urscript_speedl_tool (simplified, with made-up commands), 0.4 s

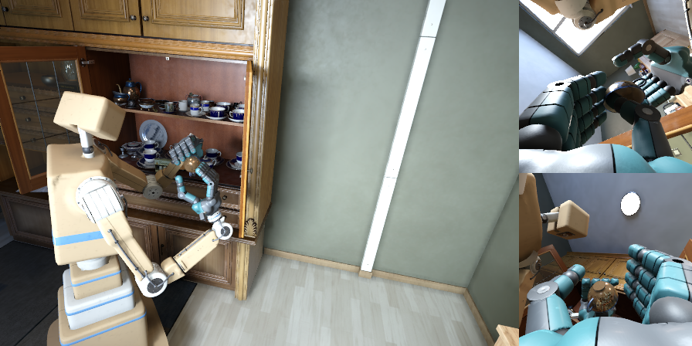R -238 534 1117, -49 -86 14, 87 -49 0, 79, tips 0 -54 180, 43 51 184, 14 51 184, -14 51 184, -43 51 184. L -274 496 1211, 11 -9 -99, 63 78 0, 0, tips 0 14 179, 43 -9 182, 14 -9 182, -14 -9 182, -43 -9 182. Camera 1618, 3 41 91, 100 -6 0

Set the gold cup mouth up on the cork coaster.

right: speedl(in_tool([0.022, 0.003, -0.016, -0.04, 0.03, 0.01]), a=5)
right: rq_move(125)
right: set_thumb([0.000, 0.000, 0.000])
right: set_index([0.000, 0.000, 0.000])
right: set_middle([0.000, 0.000, 0.000])
right: set_ring([0.000, 0.002, -0.002])
right: set_little([0.000, 0.000, 0.000])
left: speedl(in_tool([0.033, 0.156, -0.136, -0.73, 0.07, 0.01]), a=5)
left: rq_move(255)
left: set_thumb([0.000, 0.000, 0.000])
left: set_index([0.000, 0.000, 0.000])
left: set_middle([0.000, 0.000, 0.000])
left: set_ring([0.000, 0.000, 0.000])
left: set_little([0.000, 0.000, 0.000])
